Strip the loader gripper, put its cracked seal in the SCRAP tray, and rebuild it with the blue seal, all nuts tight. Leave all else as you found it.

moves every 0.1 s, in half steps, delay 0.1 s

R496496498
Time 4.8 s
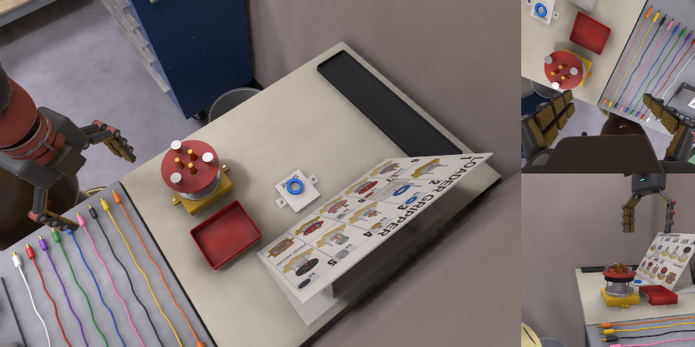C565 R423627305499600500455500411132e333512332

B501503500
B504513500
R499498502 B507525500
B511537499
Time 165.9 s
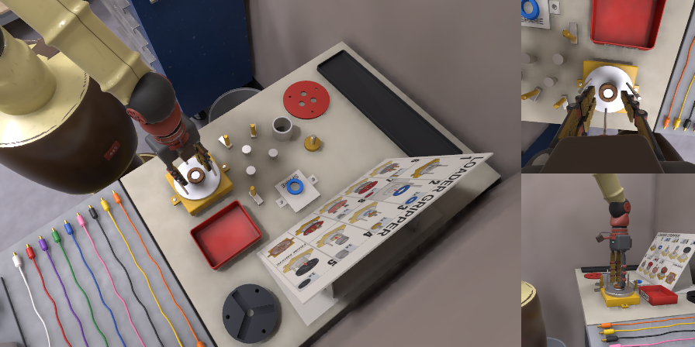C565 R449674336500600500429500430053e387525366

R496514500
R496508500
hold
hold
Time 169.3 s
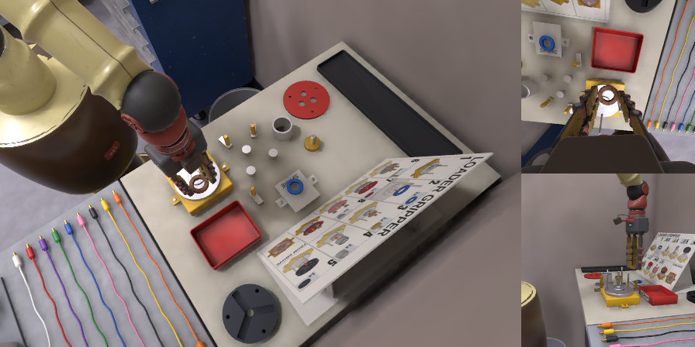C565 R458659320499600501430500429040e388524360

R541554422
R531550439
R519542460
R508522482
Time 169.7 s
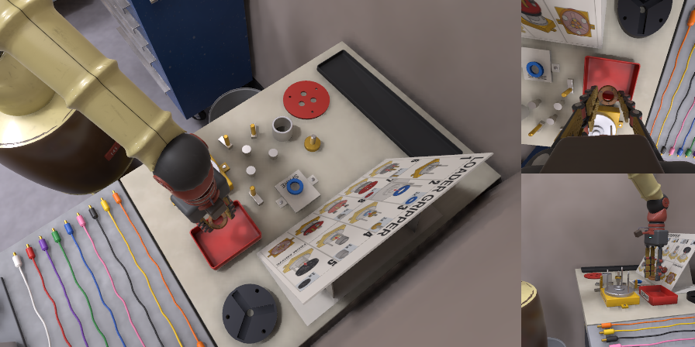C565 R467670304499600501430501428040e399535349

hold
R499494502498498499500
hold
R498502499
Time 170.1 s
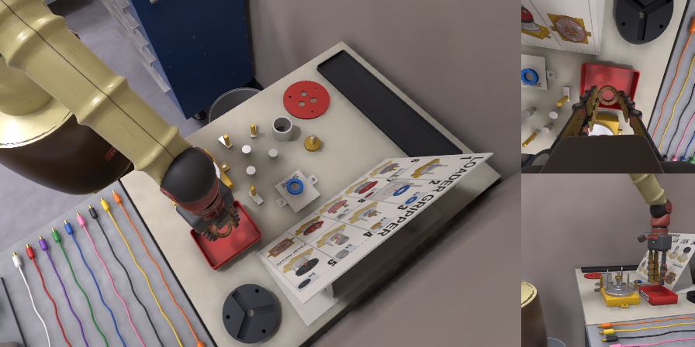C565 R468673301500600500430500428040e400537347

R497522497500502500500
R498542495
R497554497
R498550499
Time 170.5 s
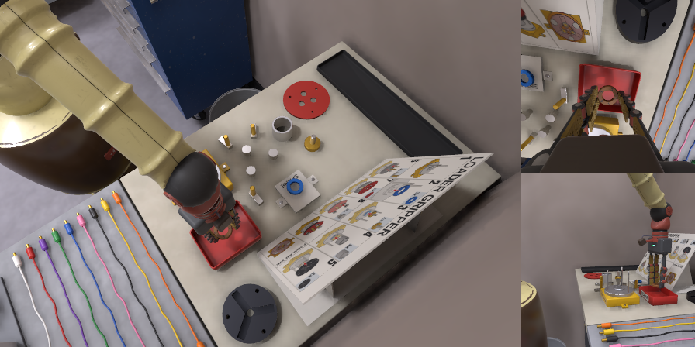C565 R468678301500600500430500428040e402540346

R497536501
R497522501
R497514501
R497516501
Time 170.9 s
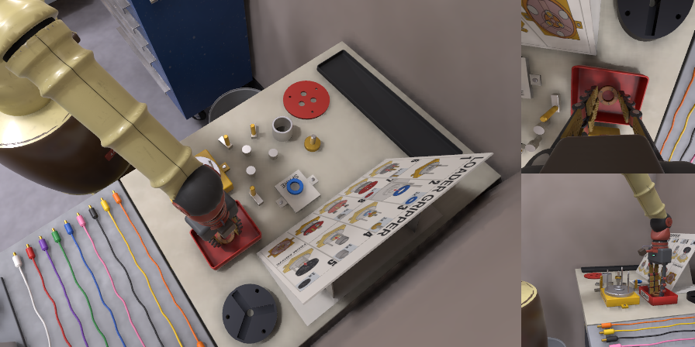C565 R468687301500600500430500428040e405545344

hold
hold
hold
R497500501500500500510
R497500501500500500509
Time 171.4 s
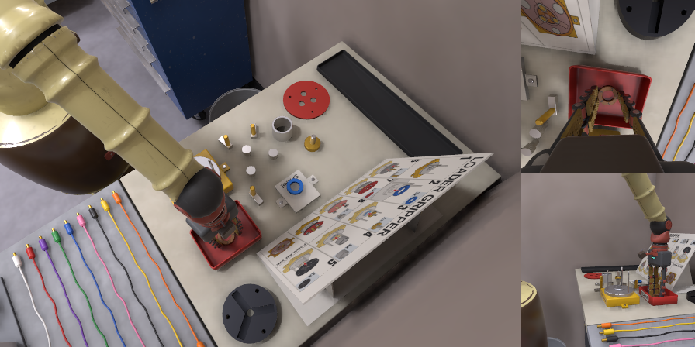C565 R468689301500600500430500428040e406546343

hold
hold
hold
hold
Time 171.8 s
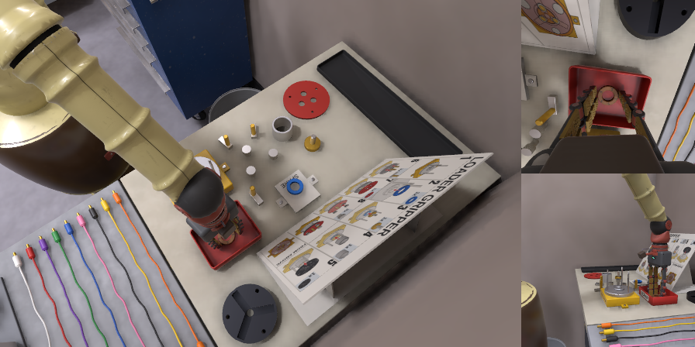C565 R468689301500600500430500428049e406546343

hold
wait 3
R497474501
R497450501500500500503
R500436500
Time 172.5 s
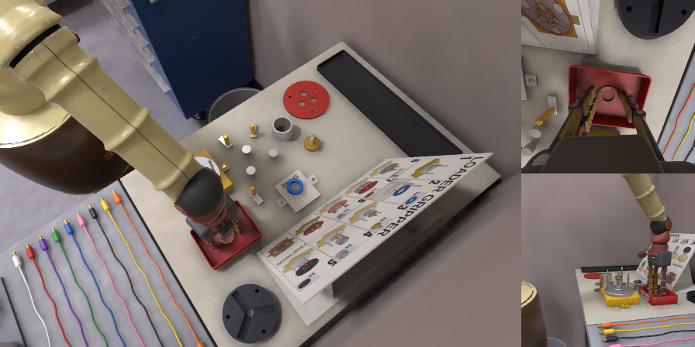C565 R468688301500600501430500428050e406545343

R502446505
R518464514
R536482529
R555492544500502500500
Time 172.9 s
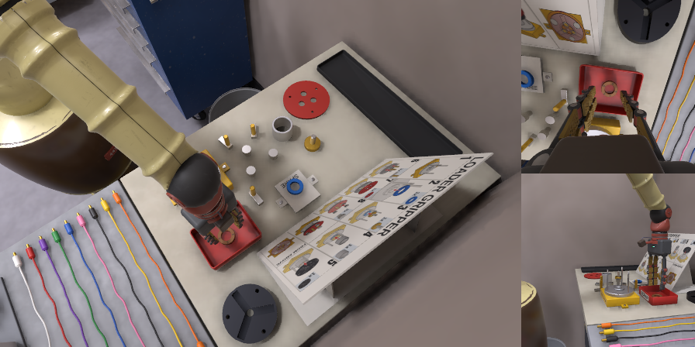C565 R470677302500600500430500428053e403540346

R572492555
R580494561500502500500
R582494562
R580498563501502498500
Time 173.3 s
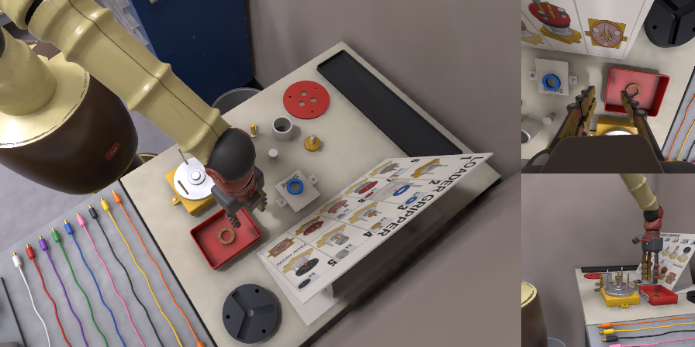C565 R484676312500600500429500429053e410543351

R580496561
R577500559501504498500
R572504555
R554514541
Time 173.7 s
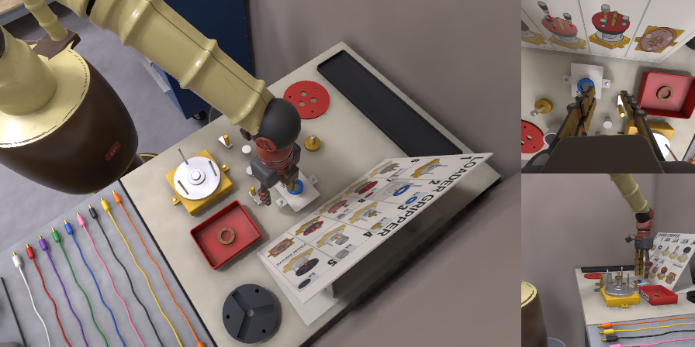C565 R502677325499600500428499431053e420549357

R535518526
R515510511
hold
hold
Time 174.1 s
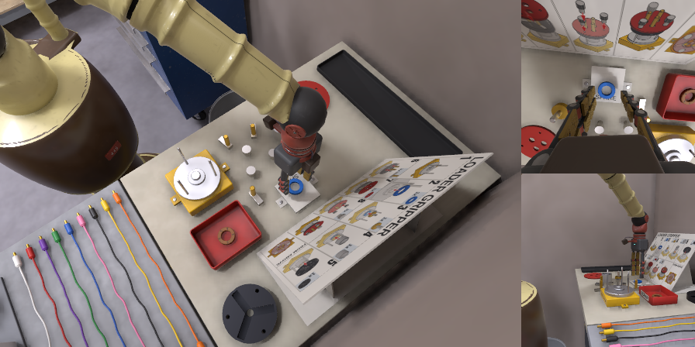C565 R511680331499600500428499431053e425555360

hold
R497498501
hold
hold
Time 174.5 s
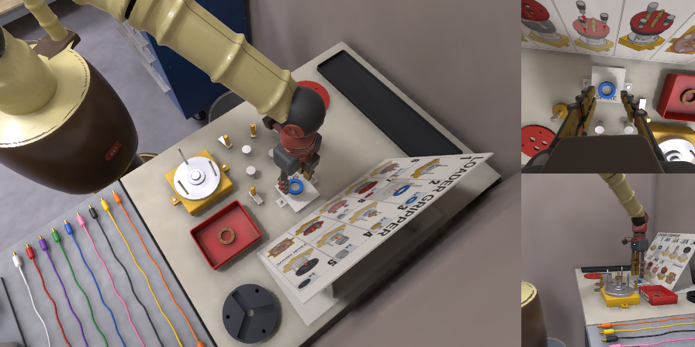C565 R511680331500600500428500431053e425555360

hold
R498514499
R499530502
R499538502
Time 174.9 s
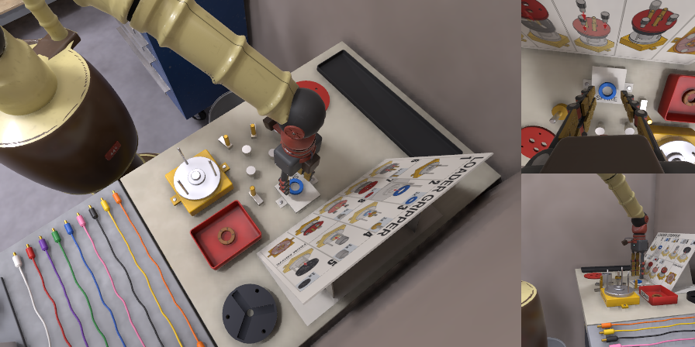C565 R511682331500600500428500431053e426555360

R500526500
R498512499
hold
hold
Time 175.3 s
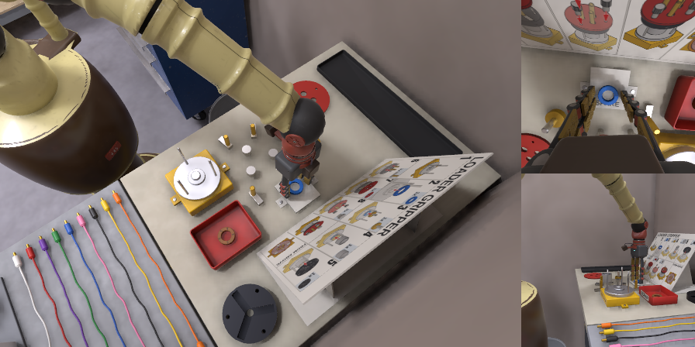C565 R511688332500600500428500431053e428559359

R497496501500500500460
R498496499500500500460
R498496499500500500460
hold
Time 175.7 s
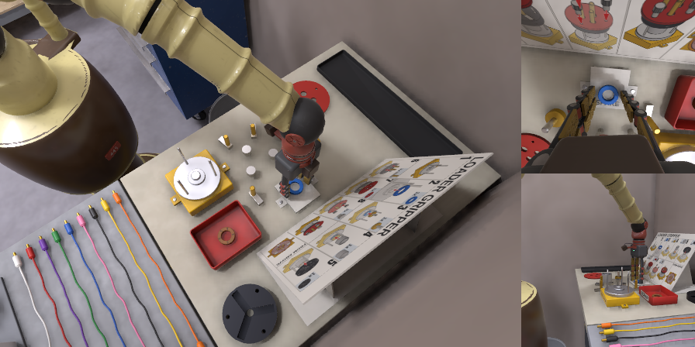C565 R511688332500600500428500431050e428559359

R496496500500500500460
R496496500500500500490
R498496499500500500490
R498496499501500498490
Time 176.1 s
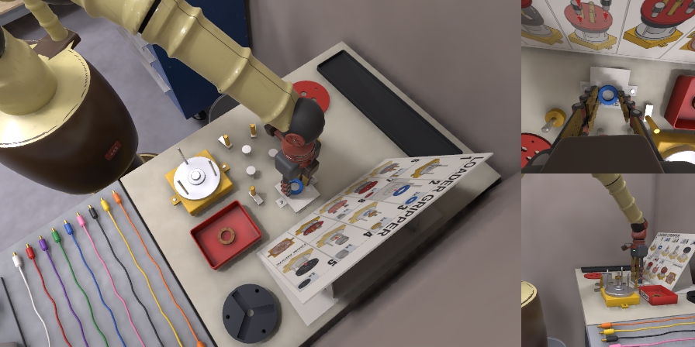C565 R511688332500600500428500431041e428559359

hold
hold
hold
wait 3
R496468498
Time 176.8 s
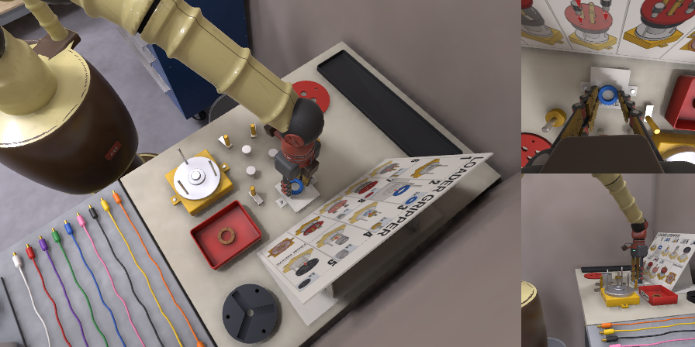C565 R511688332500600500428500431040e427559359

R492436499
R480406500
R462402503
R440410502
